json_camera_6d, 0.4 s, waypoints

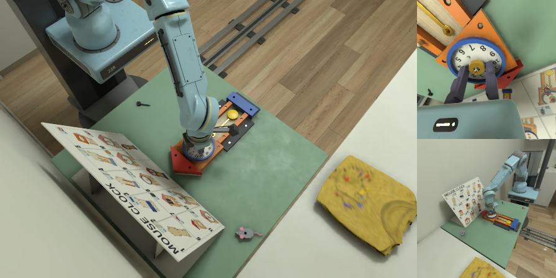R -24 28 891, -1 46 89, 37 83 -43, 33. Base. Camera 1610, 1 -46 -89
{"arm": {"position": [-0.024, 0.028, 0.891], "rotation": [0.930, -0.323, 0.175, 0.367, 0.827, -0.425], "gripper": 0.033}, "base": [0.000, 0.000, 0.000]}

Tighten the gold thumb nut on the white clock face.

{"arm": {"position": [-0.014, 0.018, 0.895], "rotation": [0.281, -0.849, 0.447, 0.960, 0.253, -0.122], "gripper": 0.032}, "base": [0.000, 0.000, 0.000]}
